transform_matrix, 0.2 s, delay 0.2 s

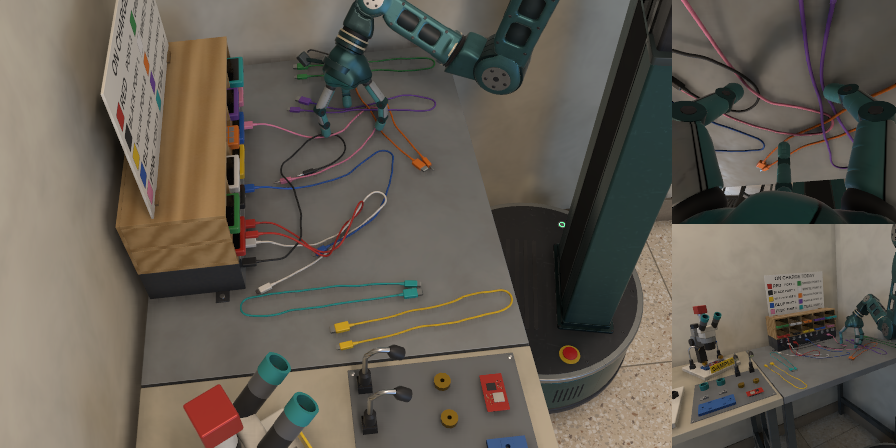R 432 5 24, -4 14 -99, -71 -70 -8, 103, tips 0 -60 153, 51 30 153, -52 30 153. Base. Camera 245 1081 1058, 13 -61 -78, -99 -14 -6
matrix: 0.705 -0.708 -0.037 0.432 -0.698 -0.702 0.143 0.005 -0.127 -0.075 -0.989 0.024; gripper: 0.103; thumb: 0.000 -0.060 0.153; index: 0.051 0.030 0.153; middle: -0.052 0.030 0.153
base: 0.000 0.000 0.000

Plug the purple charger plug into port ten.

matrix: 0.704 -0.709 -0.039 0.438 -0.698 -0.701 0.149 -0.003 -0.133 -0.078 -0.988 0.052; index: 0.052 0.030 0.153
